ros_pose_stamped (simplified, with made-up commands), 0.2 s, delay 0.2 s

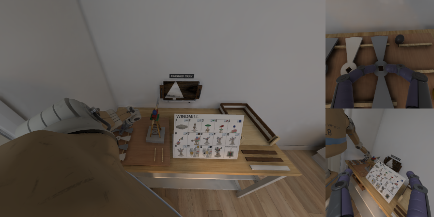R 382 -259 456, 5 100 -7, 95 -3 30, 126, tips 0 -74 146, 0 74 147. L 182 691 20, -46 45 -76, 69 72 0, 20, tips 0 21 130, 0 -16 131. Base. Head 48 41. Camera 72 63 723, 50 56 -66, 74 -67 0
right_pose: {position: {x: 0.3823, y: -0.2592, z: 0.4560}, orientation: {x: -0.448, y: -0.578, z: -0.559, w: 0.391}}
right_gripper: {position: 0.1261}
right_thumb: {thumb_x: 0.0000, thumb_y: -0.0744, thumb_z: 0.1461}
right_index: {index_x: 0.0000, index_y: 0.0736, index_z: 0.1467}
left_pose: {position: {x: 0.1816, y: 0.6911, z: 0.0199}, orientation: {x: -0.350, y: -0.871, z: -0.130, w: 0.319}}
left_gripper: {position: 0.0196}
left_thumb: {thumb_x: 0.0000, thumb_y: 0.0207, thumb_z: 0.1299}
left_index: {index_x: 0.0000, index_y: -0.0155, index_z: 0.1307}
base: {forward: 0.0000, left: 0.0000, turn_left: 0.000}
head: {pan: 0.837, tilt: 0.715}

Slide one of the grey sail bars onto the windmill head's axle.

right_pose: {position: {x: 0.3823, y: -0.2593, z: 0.4560}, orientation: {x: -0.448, y: -0.578, z: -0.558, w: 0.391}}
left_pose: {position: {x: 0.1825, y: 0.6906, z: 0.0410}, orientation: {x: -0.351, y: -0.871, z: -0.129, w: 0.318}}
left_gripper: {position: 0.0046}
left_thumb: {thumb_x: 0.0000, thumb_y: 0.0146, thumb_z: 0.1281}
left_index: {index_x: 0.0000, index_y: -0.0065, index_z: 0.1267}
base: {forward: 0.0000, left: 0.0000, turn_left: 0.001}
